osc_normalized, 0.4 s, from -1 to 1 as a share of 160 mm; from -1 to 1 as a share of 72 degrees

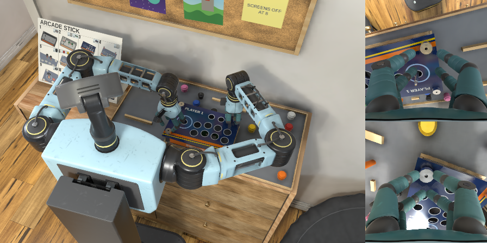R 476 -306 91, 0 0 -100, -97 -25 -1, 19, tips 19 -18 131, 19 18 131, -19 7 127, -19 -7 127. L 371 -78 118, 1 0 -100, 32 95 0, 34, tips 19 25 131, 19 -25 131, -19 -25 131, -19 25 131. Base. Camera -392 -354 1227, 57 17 -81, 26 -96 -1

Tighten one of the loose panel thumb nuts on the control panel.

[0.000, 0.000, 0.000, 0.000, 0.000, 0.000, 0.92, 0.000, 0.000, 0.000, 0.000, 0.000, 0.000, 0.000, 0.000, 0.000, 0.000, 0.000, 0.000, 0.007, 0.008, -0.134, 0.000, 0.000, 0.000, 0.39, 0.000, 0.000, 0.000, 0.000, 0.000, 0.000, 0.000, 0.000, 0.000, 0.000, 0.000, 0.000, 0.000, 0.000, 0.000]
